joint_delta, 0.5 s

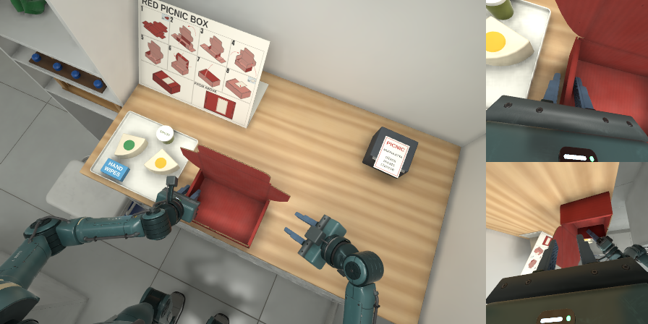R joints 25 43 -13 102 85 -80 124, 486 -212 153, 26 70 -66, -96 22 -14, 37. L joints 29 27 -57 113 4 -85 61, 473 97 38, 64 0 -77, 1 -100 0, 26. Torso joints 487. Base. Camera 317 -143 967, 31 14 -94, 41 -91 0

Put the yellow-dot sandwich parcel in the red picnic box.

R475491543475544520570503 B500500500
